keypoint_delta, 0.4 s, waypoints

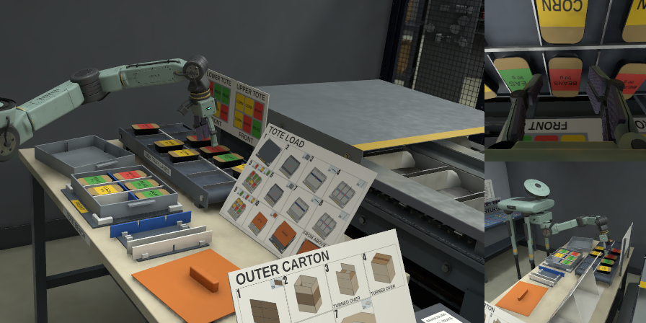R -59 596 1842, 22 97 14, -53 0 85, 68. Base. Camera 1549, 3 34 94, 100 -9 0

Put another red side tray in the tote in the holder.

R500527500497501504502500496 B500500500
